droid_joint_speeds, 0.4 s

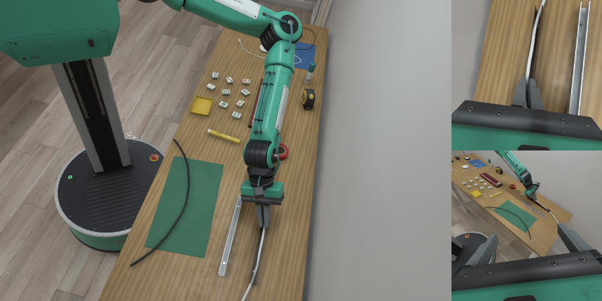R joints 55 40 -28 102 -71 86 -58, 578 -158 1224, -2 85 -53, 94 19 28, 110. L joints 53 62 -80 93 46 -41 -172, 647 420 836, 55 -3 -84, -54 -78 -32, 6. Torso joints 718. Camera 978 116 1695, -56 26 -79, 34 94 8

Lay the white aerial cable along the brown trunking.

[-0.01, 0.00, 0.00, 0.00, 0.00, 0.00, -0.01, 0.00, 0.18, 0.42, -0.46, 0.24, 0.06, 0.45, 0.01, 1.00, 0.003]
